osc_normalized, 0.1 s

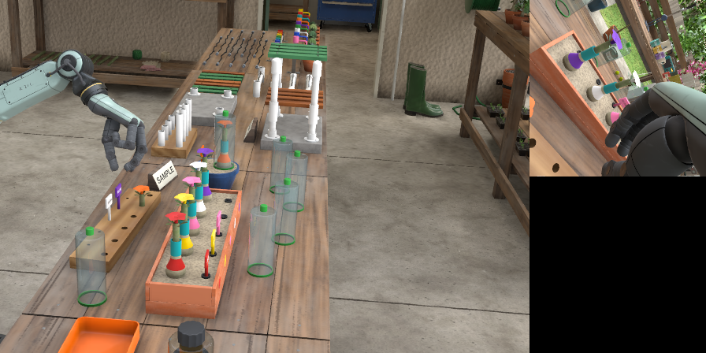R 564 30 180, 13 -45 -88, 99 12 9, 17, tips 19 38 149, 31 74 150, 8 74 150, -13 49 79. Base. Camera 1270 -1466 817, -22 90 -37, 97 25 5

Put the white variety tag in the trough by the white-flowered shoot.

[-0.067, 0.005, -0.097, 0.000, 0.001, -0.010, 0.72, 0.000, 0.000, 0.000, 0.000, 0.000, 0.000, 0.000, 0.000, 0.000, 0.000, 0.000, 0.000, 0.000, 0.000, 0.000]
